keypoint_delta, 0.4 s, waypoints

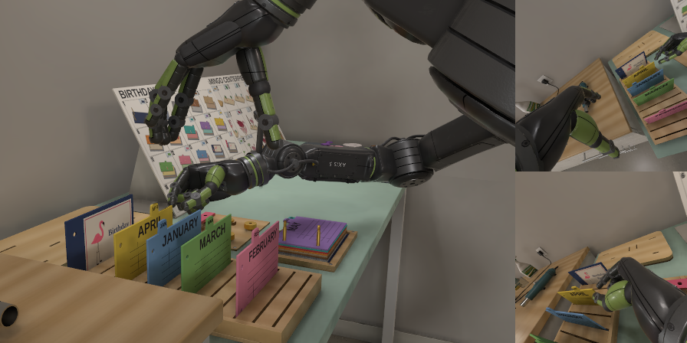R -122 253 840, -39 34 -86, -91 0 41, 1, tips 15 35 124, 16 59 126, 6 43 74, -10 40 66, -21 39 59. L -38 92 558, 0 100 0, 96 0 -29, 96, tips 15 12 123, 21 -106 124, 4 -106 125, -13 -107 122, -28 -104 102. Base. Camera 331, 0 23 97, 100 -2 0

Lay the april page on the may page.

R498504496500499500500499501t500500500i500500500m500500500r500500500l500500500 L500500500 B500500500
